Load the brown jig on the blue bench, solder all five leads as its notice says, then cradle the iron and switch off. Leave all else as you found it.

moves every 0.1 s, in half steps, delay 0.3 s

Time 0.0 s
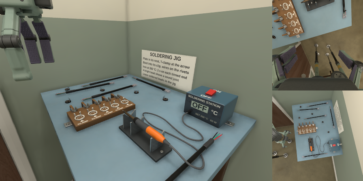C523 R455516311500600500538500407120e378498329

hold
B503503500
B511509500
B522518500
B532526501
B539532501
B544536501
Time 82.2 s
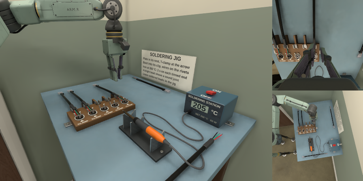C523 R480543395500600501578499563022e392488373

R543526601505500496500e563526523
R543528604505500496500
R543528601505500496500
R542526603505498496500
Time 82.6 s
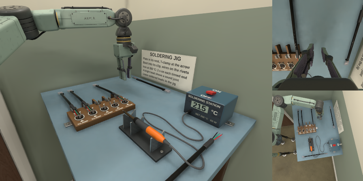C523 R488549415503600502578497563024e403493378

R542526603507498495500e591526511
R540526595
R536520586506500497500
R528518563
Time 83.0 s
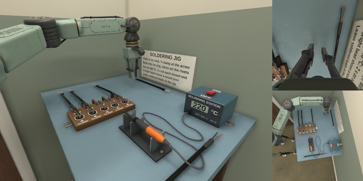C523 R496554434505600503578494563024e420501383

R516510540504500498500
R507502520
hold
R502500501
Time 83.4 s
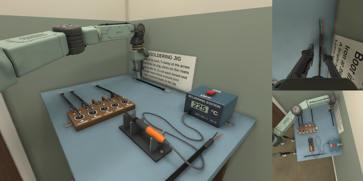C523 R504559454507600505577491563024e442506382

hold
R500502500
R500514500499502502500
R503528499497504505500
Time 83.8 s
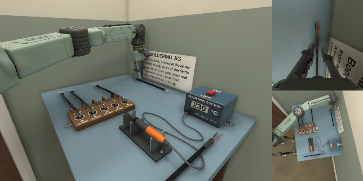C523 R505560457508599506577490563024e445507382

R503530499
R503522499
R497512501499500502500
R500506500
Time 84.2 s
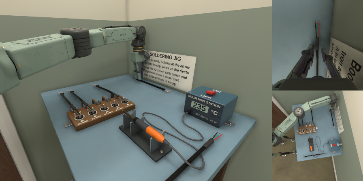C523 R505563457506600505578492562024e447509381

hold
hold
R500500500500500500476
hold
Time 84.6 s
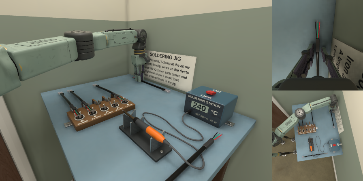C523 R505566457505600504578493562024e449511381

hold
hold
hold
hold
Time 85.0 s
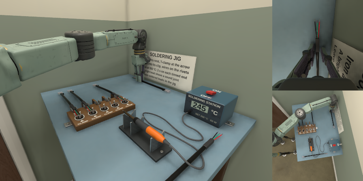C523 R505566457505600504578493562017e450511381

hold
hold
hold
hold
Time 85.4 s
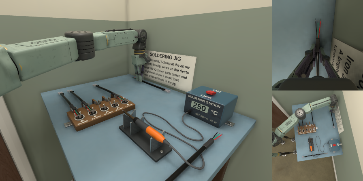C523 R505566457505600504578493562010e450511381

R500488500
R498472499
R495448493500506500500
R489432482500514500500
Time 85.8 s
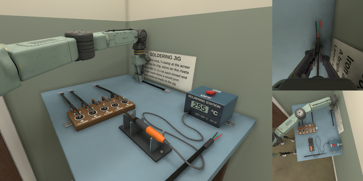C523 R505566457505600504578493562010e450511381

R478434459500524500500e420454511
R465446440498528499500e392454511
R456454425497532501500e385462502
R448456414497538501500e386468496
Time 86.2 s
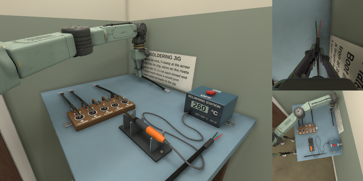C523 R504556455505600505581493558010e446506381

R446460406497540501500e390472489
R446462406496540500500e402476485
R449466412495540501500e418482482
R455474423496538502500e434486482
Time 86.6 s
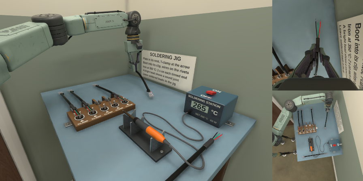C523 R497547443506600504591493540010e422497382

R465480438497540501500e449492484
R473486454497540501500
R481490468497540501500
R488494477499540502500
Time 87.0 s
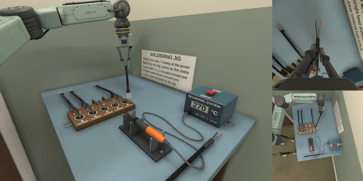C523 R486539424506600502599494512010e403492378

R489496480499540502500
R489496482499538502500
R489496482499538502500e490500497
R489496482499538502500e489498496
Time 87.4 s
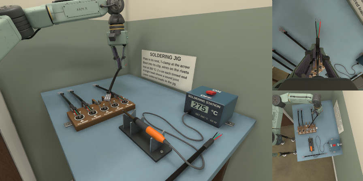C523 R481536414506600499598494479010e397493376

R489496482500538500500
R491496481500538500500
R489498482499538502500
R488498481499538502500
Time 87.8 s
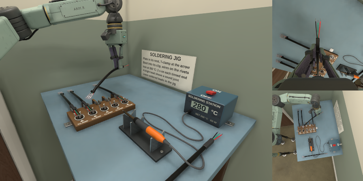C523 R478535410504600498588495452010e395493376

R489498482500538500500e490502497
R489498482502538501500e488494493
R489498482502538501500e486478487
R489498480499538502500e486478487
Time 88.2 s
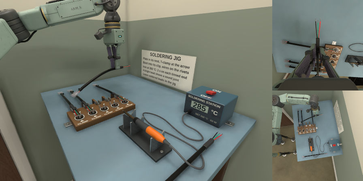C523 R476534406503600497571496430010e393496376

R488498481499538502500
R489500482500540500500
R489502482500540500500
R491502481500538500500
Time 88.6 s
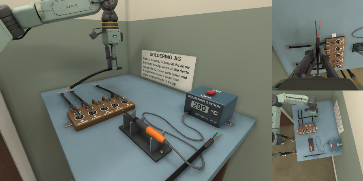C523 R474534402502600497551497414010e390493374

R491502481500538500500e484494491
R489504482500538500500e484474484
R488504481500538500500e485484486
R489504482500538500500
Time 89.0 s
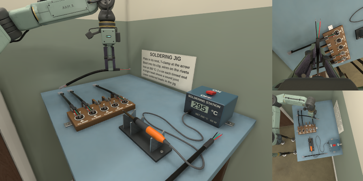C523 R471534398501600497520497402010e387495373

R489506482500538500500
R489510482500538500500
R488512484502538501500e486498492
R490514485502538501500e485482486
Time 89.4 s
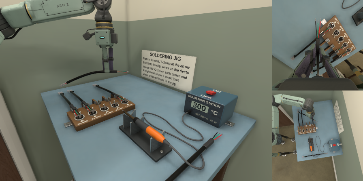C523 R469535394500600497492497400010e384493371

R493516484500538500500e485490489
R492520486500538500500
R493522489500538500500
R494524490500538500500
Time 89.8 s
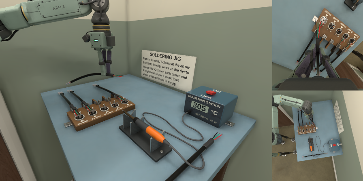C523 R467537390499600499464498407010e381494370

R496526491500538500500
R497530494500538500500e492524502
R498542496500530500500e492526502
R500556500501518498500e492532502
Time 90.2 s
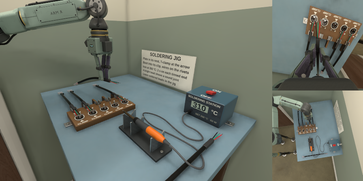C523 R465542388499600499439498421010e379498370

R500558500
R500544500500502500500
R500522500
R500508500
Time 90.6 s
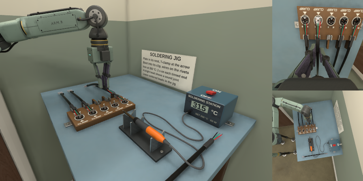C523 R465551387499600499423499436010e378504370

hold
hold
R498500499
R497508501
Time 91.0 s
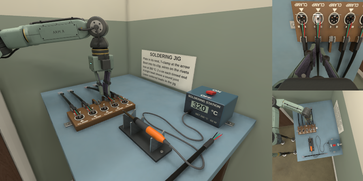C523 R465557387499600499422499437010e377507371

R496514502500502500500
R498514503
R499508502500500500510
R500504500500500500507
hold
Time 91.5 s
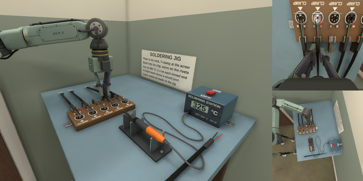C523 R465559387499600499422499437010e377509370

hold
R500498500
R501490498
R503482495
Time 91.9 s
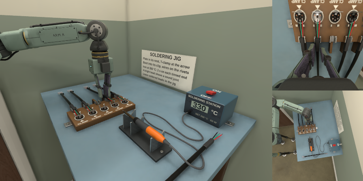C523 R464560387500600499422499438017e376509370

R507480492
R509484489501500498483
R512492484e506488501
R516500481
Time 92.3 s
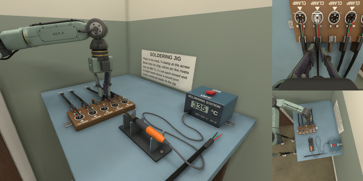C523 R465559387500600499422499438017e377508371

R514506485
R509514489
R503516495
R499516497
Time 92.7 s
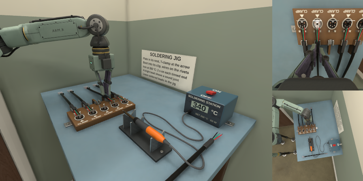C523 R467556383500600500422500438003e378506371

R498518499
R500522500
R500522500
R500522500499500502500
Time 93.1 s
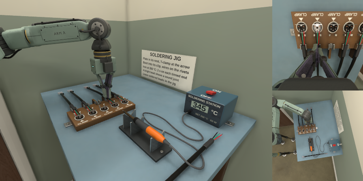C523 R468559382500600500422500438000e379508372

hold
hold
R498508499
R500490500499498502530
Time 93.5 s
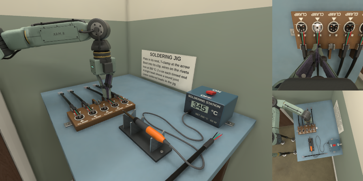C523 R468559382501600500422501438000e379508372

R506454494499488502500e507466500
R514420487500478500500e519444499
R532420473500470500500e534442506
R553440457500466500500e549446512
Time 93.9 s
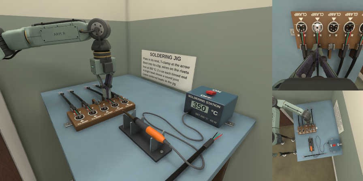C523 R468559382500600500422500437000e379508372

R565466448500462500500e561450515
R568488443500460500500e565460515
R567506444498462499500e565470515
R570516444498462499500e571472514
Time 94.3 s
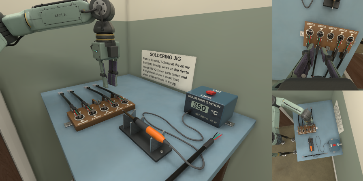C523 R475543376500600500437500423026e386496373

R567520444498462499500e574480513
R568520443498462499500e580510521
R567520444501462498500e581514520
R569520445501460498500e585502510
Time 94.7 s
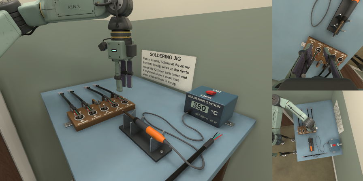C523 R488543366500600500458500409036e401488376

R569520445501460498500e587514509
R570520444499460497500e589518506
R568522443498462499500e588504496
R568520443498462499500e586492488
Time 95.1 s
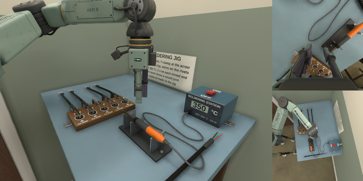C523 R505548352500600500489500401036e418489379

R567518444501462498500e582490483
R569518445501460498500e585512485
R567520444499462497500e588532484
R567522444499462497500e586522476
